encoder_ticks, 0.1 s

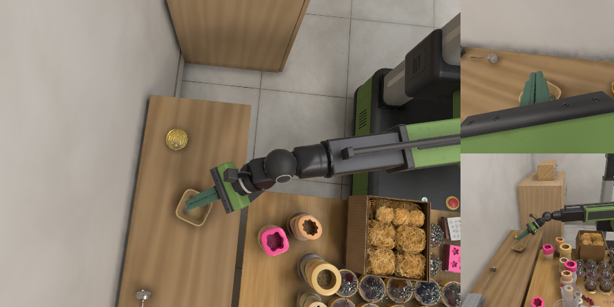R joints 76 131 22 -33 -26, 308 -828 103, 40 -76 -50, -89 -47 0, 0. Torso joints 233. Camera 314 -737 964, -17 -1 -99, -11 99 1
2914,131,2300,1672,1751,0,233

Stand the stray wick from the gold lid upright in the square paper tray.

2907,132,2326,1665,1722,0,233
